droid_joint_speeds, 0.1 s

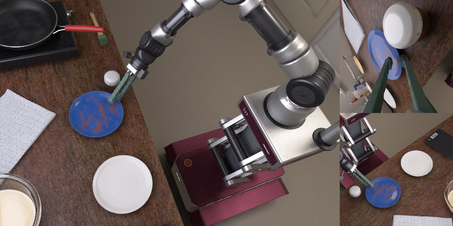R joints 57 58 26 97 60 21 -35, 617 -274 847, 62 28 -74, -67 -30 -68, 24. Torso joints 202. Camera 762 301 1810, -30 -41 -86, -92 35 15

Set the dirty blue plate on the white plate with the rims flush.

[0.02, -0.01, 0.03, 0.03, 0.01, -0.02, -0.02, 1.00, 0.000]
